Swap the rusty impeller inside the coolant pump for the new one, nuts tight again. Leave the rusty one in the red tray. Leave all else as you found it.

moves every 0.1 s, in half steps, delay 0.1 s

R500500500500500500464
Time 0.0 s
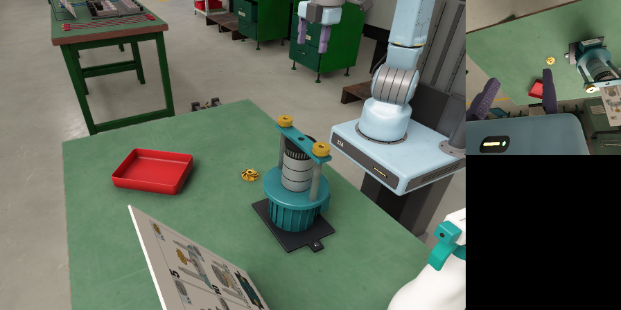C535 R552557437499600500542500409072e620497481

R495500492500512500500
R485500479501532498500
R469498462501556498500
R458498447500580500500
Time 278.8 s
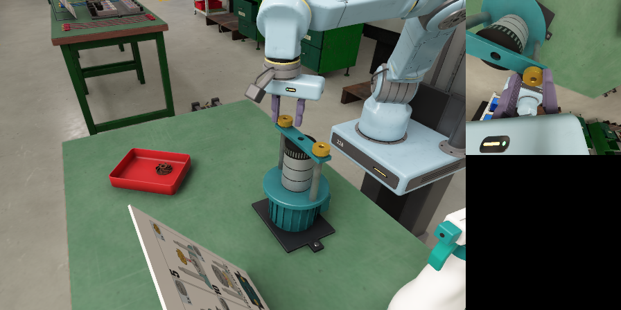C535 R523577392500600500408500539035e601527417

R497466503500500500537
R503440510
R514422514
R533418530
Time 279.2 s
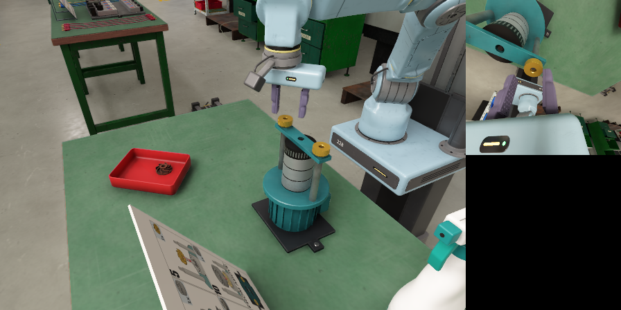C535 R523571393500600500408500539047e601525419

R548428542
R547446540
R533464530
R516482515
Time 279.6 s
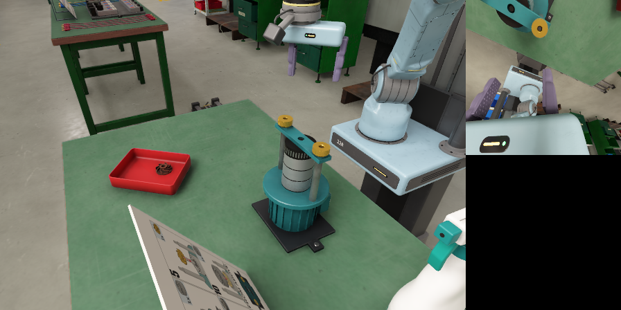C535 R532555400499600500408500539072e608515428

R505494504
hold
hold
hold
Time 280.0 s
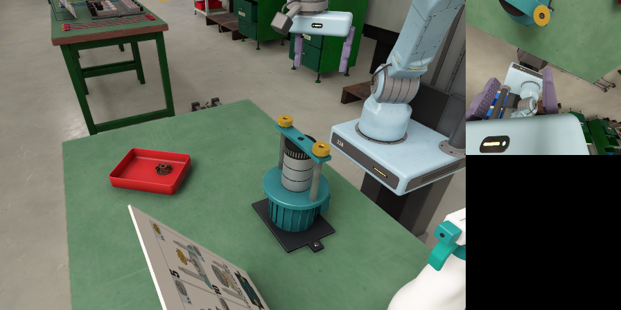C535 R534553402500600500408500539072e610513431

hold
hold
hold
hold
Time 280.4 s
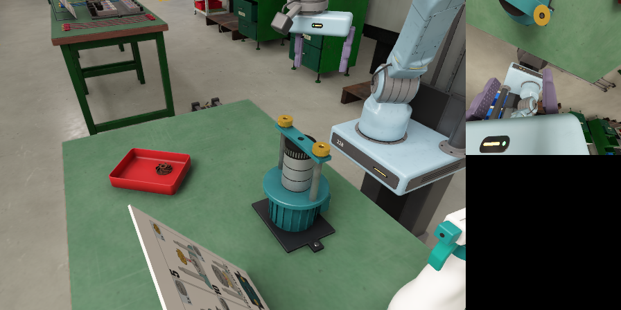C535 R534553402500600500408500539072e610513431

hold
hold
hold
hold
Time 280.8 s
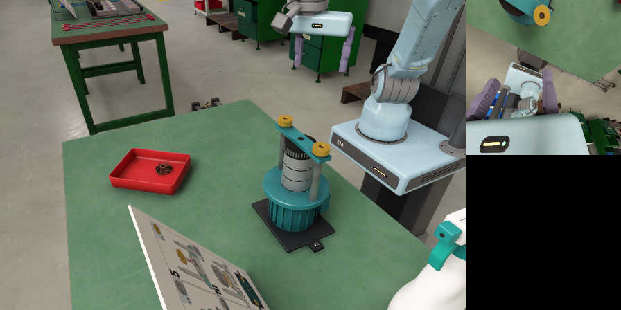C535 R534553402500600500408500539072e610513431

done
